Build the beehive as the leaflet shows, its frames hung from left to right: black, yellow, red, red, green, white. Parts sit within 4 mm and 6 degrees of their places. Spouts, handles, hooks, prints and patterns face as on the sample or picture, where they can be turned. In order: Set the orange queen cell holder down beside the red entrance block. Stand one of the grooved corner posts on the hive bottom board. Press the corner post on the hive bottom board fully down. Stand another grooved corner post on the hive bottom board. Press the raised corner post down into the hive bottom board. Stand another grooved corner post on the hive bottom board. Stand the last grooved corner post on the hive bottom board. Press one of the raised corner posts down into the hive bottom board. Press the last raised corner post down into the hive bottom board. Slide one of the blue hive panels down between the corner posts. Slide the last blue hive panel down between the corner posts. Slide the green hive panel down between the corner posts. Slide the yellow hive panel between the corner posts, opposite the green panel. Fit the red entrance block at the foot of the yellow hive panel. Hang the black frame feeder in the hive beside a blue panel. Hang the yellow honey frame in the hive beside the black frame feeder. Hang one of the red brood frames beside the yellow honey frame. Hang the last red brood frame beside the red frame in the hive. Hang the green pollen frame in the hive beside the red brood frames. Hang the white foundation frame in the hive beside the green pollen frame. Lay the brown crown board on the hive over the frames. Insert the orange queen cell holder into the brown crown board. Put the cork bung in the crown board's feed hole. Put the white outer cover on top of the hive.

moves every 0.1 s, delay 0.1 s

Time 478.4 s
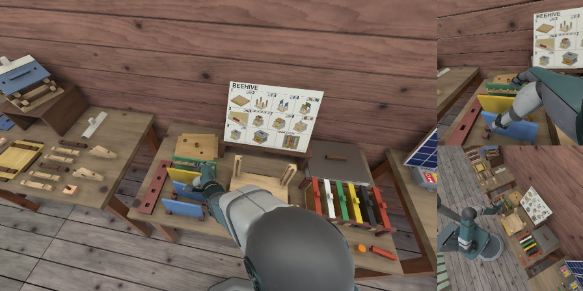C552 R477664340432569525534500594090t515494624i521599626m504599625e522554259 E570553

B518501521
B508501510
R501500500
R500500500
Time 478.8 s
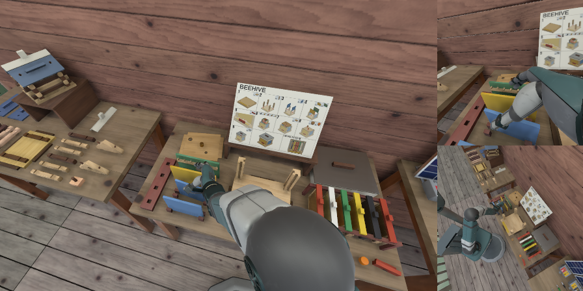C552 R477664340432569525534500594090t515494624i521599626m504599625e523554259 E570553

hold
hold
hold
hold
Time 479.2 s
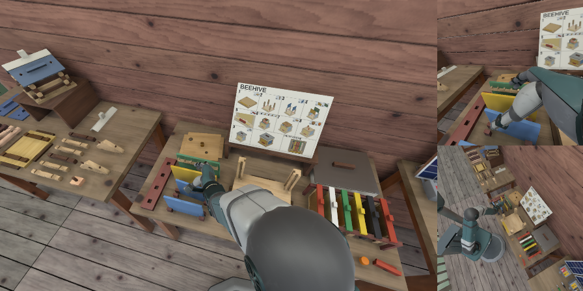C552 R478664341432569525535500594090t515494624i521599626m504599625e523554259 E570553

hold
hold
Rt500504500i500498500m500496500 B500500500
Rt500512500i500489500m500487500
Rt500512500
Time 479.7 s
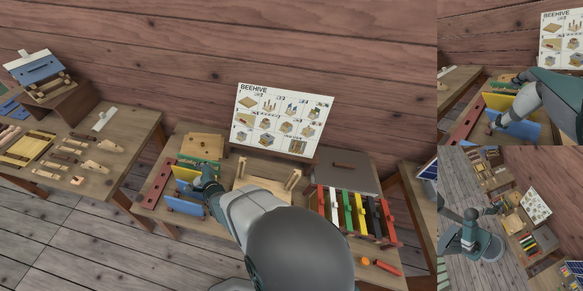C552 R478664341432569525535500594088t515495624i521598626m504598625e523554259 E570553

Rt500511499i500490499m500488500
Rt500511500i500490500m500488500
Rt500512500i500489500m500488500
Rt500511500i500488500m500488500
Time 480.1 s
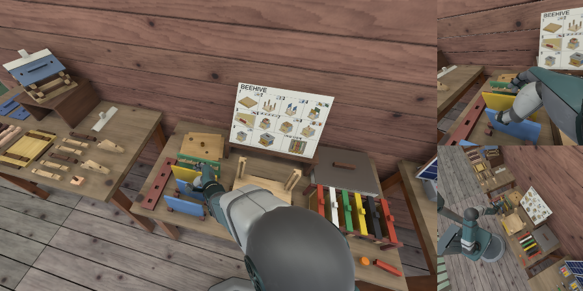C552 R478664341432569525535500594059t515510624i521585625m504582625e523554259 E570553

Rt500510500i500488500m500495500
Rt500508500i500495500m500495500
Rt500502500i500495500m500496500
Ri500499500m499500500
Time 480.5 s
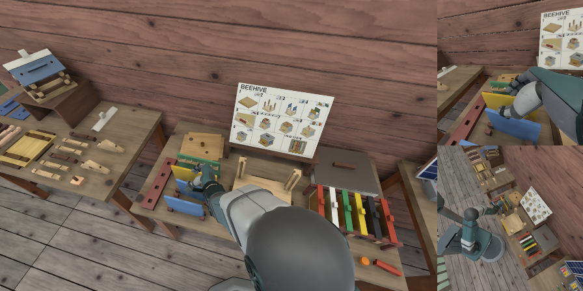C552 R478664341432569525535500594034t515522624i521571626m504572625e523554259 E570553

Rt501504499i500494499m500499500
Rt500502500i500499500m500499500
Rt500504499i500496499
Rt500500501i500502500
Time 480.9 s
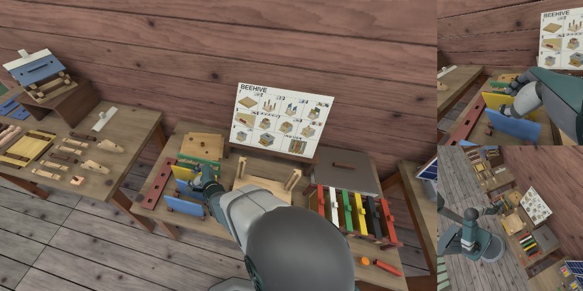C552 R478664341432569525535500594028t515525624i521567625m504570625e523554259 E570553

Rt500499500
hold
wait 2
R500499500
hold
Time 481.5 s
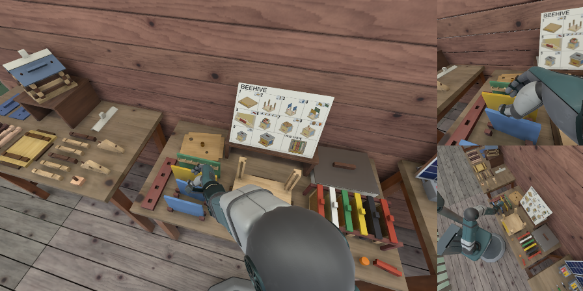C552 R478664341432569525535500594029t515524624i521569625m504569625e523554259 E570553

hold
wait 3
R499507500
R497517500500500501500
R494528500
